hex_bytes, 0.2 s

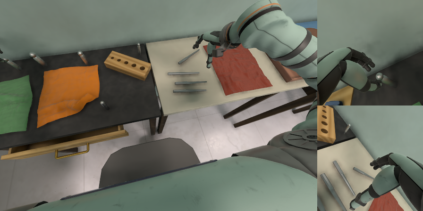R 175 349 346, 0 100 0, -37 0 93, 81, tips 13 -10 103, 18 89 104, 3 90 105. L -648 425 386, -9 99 13, 55 16 -82, 32, tips 13 -17 104, 20 -61 105, 5 -62 105. Base. Camera 1294, 4 93 38, 100 -4 0

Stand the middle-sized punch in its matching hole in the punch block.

8008008008008008000008008008008008008008008008007FE8118F67EB8047FFB128017F2800800816800800816800800800800
